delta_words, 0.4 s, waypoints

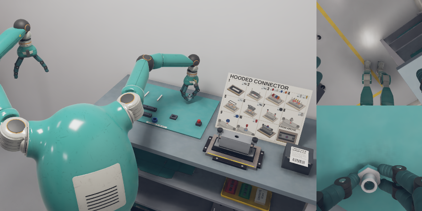R 221 979 1601, 0 100 0, -94 0 -34, 23, tips 0 -21 145, 12 19 146, -12 20 146. L -613 758 1429, 0 100 0, 89 0 46, 126, tips 0 75 145, 12 -74 147, -12 -74 147. Base. Camera 1031, 2 55 84, 100 -4 0

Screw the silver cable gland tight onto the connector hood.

R up 9 tipaway 0 close 15t500522491i500482494m500483494 L right 0
